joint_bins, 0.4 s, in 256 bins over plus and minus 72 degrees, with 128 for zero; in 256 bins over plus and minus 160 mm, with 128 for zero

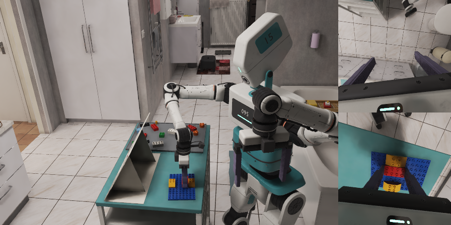R joints 96 31 -112 109 -91 71 -74, 404 -110 27, 0 0 -100, 47 88 0, 62. L joints 149 54 -123 76 -63 115 -92, 419 421 400, 0 0 -100, -94 34 0, 128. Torso joints 387. Base. Camera 971 1015 1016, -37 -82 -44, -90 43 -6

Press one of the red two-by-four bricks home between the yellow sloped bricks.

126 127 127 126 126 126 128 104 128 128 128 127 128 128 128 255 128 128 128 128
